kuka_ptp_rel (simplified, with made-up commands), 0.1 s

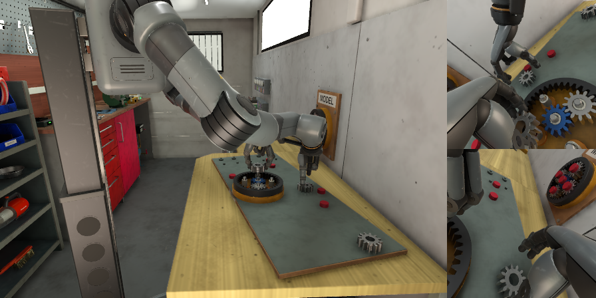R joints 20 43 -39 93 53 -46 -12, 571 -182 916, 0 0 -100, 71 70 0, 83, tips 17 -3 124, 28 96 125, 6 96 125, -13 40 66. L joints 37 27 -81 104 5 -66 70, 444 -83 946, 0 0 -100, -90 43 0, 40, tips 17 -18 124, 26 -74 125, 6 -75 124, -14 -43 56. Torso joints 842. Base. Camera -20 -846 1278, 38 88 -29, 92 -40 -2

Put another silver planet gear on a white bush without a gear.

R: PTP_REL {A1 0.33, A2 -0.33, A3 -0.20, A4 -0.90, A5 0.53, A6 0.28, A7 -0.86}
R: GRIP(83.2)
L: PTP_REL {A1 0.02, A2 0.00, A3 0.02, A4 -0.07, A5 0.05, A6 0.07, A7 -0.02}
L: GRIP(25.2)
